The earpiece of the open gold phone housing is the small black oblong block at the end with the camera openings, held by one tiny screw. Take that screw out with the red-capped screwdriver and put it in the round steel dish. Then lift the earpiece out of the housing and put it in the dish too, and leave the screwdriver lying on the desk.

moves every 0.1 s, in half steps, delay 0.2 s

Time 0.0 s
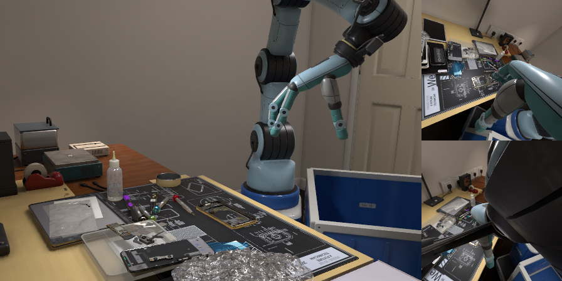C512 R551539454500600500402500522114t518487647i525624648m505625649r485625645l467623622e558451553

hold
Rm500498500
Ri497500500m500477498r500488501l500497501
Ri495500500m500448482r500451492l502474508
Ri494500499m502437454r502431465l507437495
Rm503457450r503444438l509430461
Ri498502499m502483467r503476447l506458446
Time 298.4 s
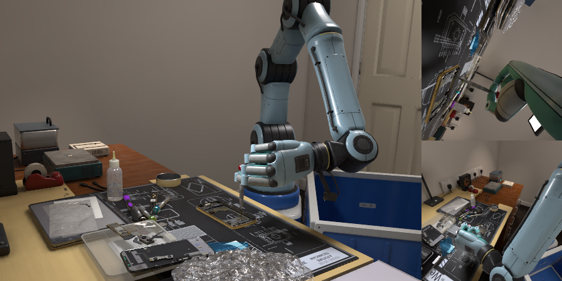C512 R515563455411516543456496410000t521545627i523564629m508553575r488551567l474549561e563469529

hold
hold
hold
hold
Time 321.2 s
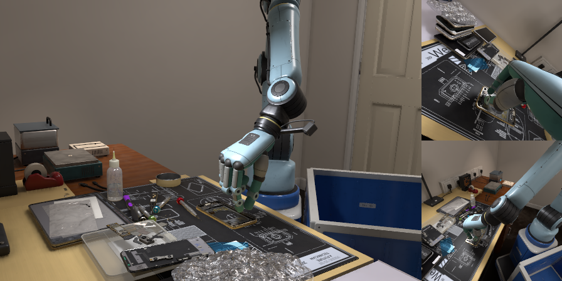C512 R519581456496600497419495442000t518543648i519567649m508551588r488548579l474546571e552456562

R500510500
R500516500
R500518500
hold
R500506500
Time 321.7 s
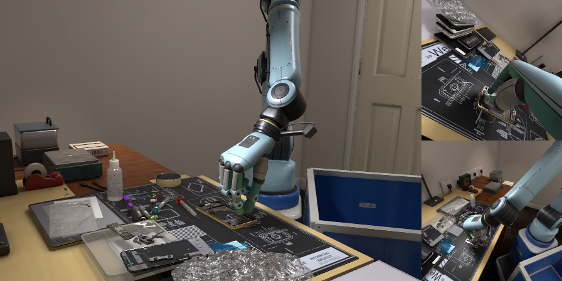C512 R519582456496600497419495442000t518544648i519567649m508551588r488548579l474546571e552456562

hold
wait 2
R503504500t500498500i500501500
R503510500
R501512501t500499500
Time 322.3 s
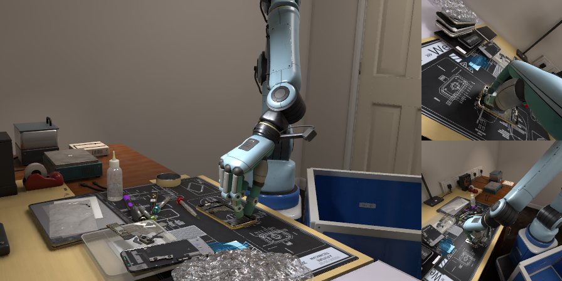C512 R519584456496600497419495442000t518544648i519568649m508551588r488548579l474546571e552457561

R500512500i500501500
R500508500
hold
hold
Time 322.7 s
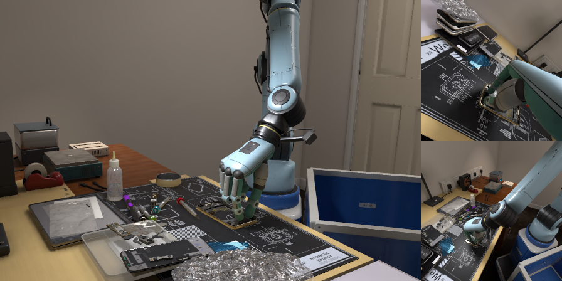C512 R519586456496600497419495442000t518542648i519568649m508552588r488548579l474546571e552457560

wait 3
R500502500
hold
R500504500
R500504500
R500504500
